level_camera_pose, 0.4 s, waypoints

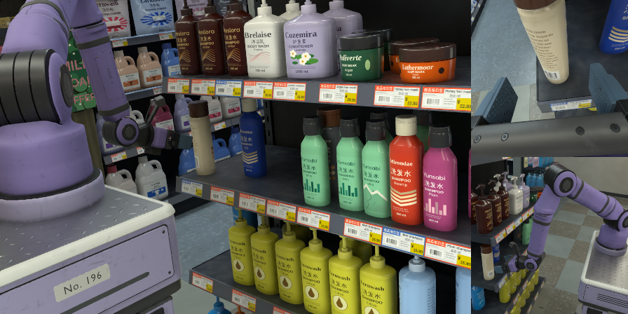R -208 356 1528, 66 37 66, 70 2 -71, 94. Camera 1251, -3 27 96, 99 10 0
R448589632566537566570502429094

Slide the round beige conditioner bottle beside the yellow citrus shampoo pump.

R449589633567532566570501429094
